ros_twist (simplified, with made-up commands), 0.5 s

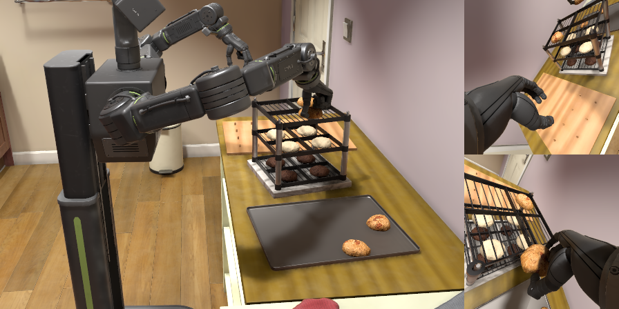R 544 -61 1103, 0 -1 -100, 67 74 0, 32, tips 13 9 92, 13 70 93, 6 37 56, -8 35 50, -18 34 45. L 353 392 1128, 0 0 -100, -95 32 0, 33, tips 12 -17 105, 20 -62 105, 5 -62 105, -8 -34 55, -18 -33 50. Camera 319 -1362 1551, 0 92 -39, 100 -1 -1

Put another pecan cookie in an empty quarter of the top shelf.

right_twist: {linear: {x: -0.096, y: 0.216, z: -0.002}, angular: {x: 0.01, y: 0.01, z: 0.42}}
right_gripper: {position: 0.017}
right_thumb: {thumb_x: 0.000, thumb_y: 0.000, thumb_z: 0.000}
right_index: {index_x: 0.000, index_y: 0.000, index_z: 0.000}
right_middle: {middle_x: 0.000, middle_y: 0.000, middle_z: 0.000}
right_ring: {ring_x: 0.000, ring_y: 0.000, ring_z: 0.000}
right_little: {little_x: 0.000, little_y: 0.000, little_z: 0.000}
left_twist: {linear: {x: 0.000, y: 0.001, z: 0.000}, angular: {x: 0.00, y: 0.00, z: 0.00}}
left_gripper: {position: 0.032}
left_thumb: {thumb_x: 0.000, thumb_y: 0.000, thumb_z: 0.000}
left_index: {index_x: 0.000, index_y: 0.000, index_z: 0.000}
left_middle: {middle_x: 0.000, middle_y: 0.000, middle_z: 0.000}
left_ring: {ring_x: 0.000, ring_y: 0.000, ring_z: 0.000}
left_little: {little_x: 0.000, little_y: 0.000, little_z: 0.000}
